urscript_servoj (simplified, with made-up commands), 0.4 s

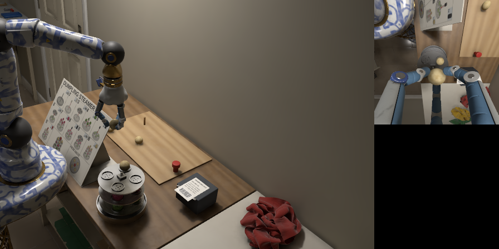R joints 50 -5 14 108 2 77 -7, 334 -192 1189, 1 0 -100, 87 -49 1, 30, tips 0 -23 146, 21 11 146, -20 11 146. Torso joints 577. Base. Camera -189 -1107 1861, 58 62 -53, 76 -64 9
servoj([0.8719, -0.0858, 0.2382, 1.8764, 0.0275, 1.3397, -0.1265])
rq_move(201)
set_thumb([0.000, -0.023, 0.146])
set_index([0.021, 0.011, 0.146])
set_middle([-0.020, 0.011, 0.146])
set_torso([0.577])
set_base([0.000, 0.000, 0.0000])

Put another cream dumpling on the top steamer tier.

servoj([0.9283, -0.0916, 0.1321, 2.0724, 0.0116, 1.1573, -0.2863])
rq_move(227)
set_thumb([0.000, -0.018, 0.144])
set_index([0.014, 0.008, 0.143])
set_middle([-0.013, 0.007, 0.144])
